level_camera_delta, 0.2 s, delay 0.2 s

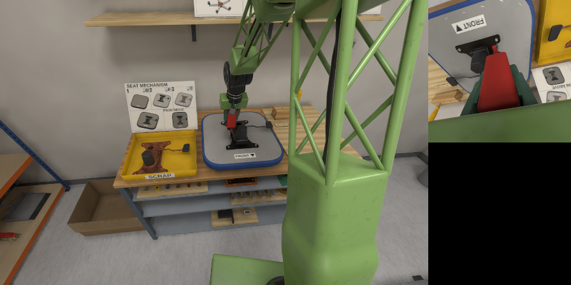R 77 491 672, -3 98 19, -99 -1 -12, 41. Base. Camera 1534, 0 69 72, 100 0 0

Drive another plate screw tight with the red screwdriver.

R500506497500500500490 B500500500
